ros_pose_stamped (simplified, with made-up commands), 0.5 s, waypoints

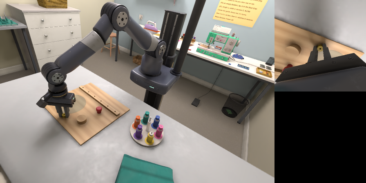R 641 -136 21, -1 0 -100, 54 -84 0, 19. Base. Camera 889 354 546, -72 -37 -58, -54 83 14
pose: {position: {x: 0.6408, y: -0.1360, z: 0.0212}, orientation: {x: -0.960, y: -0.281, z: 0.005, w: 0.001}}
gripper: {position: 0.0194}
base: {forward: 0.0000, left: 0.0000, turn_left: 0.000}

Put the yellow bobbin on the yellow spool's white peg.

pose: {position: {x: 0.6372, y: -0.1259, z: 0.0671}, orientation: {x: -0.960, y: -0.281, z: 0.002, w: 0.000}}
gripper: {position: 0.0135}
base: {forward: 0.0000, left: -0.0001, turn_left: 0.000}
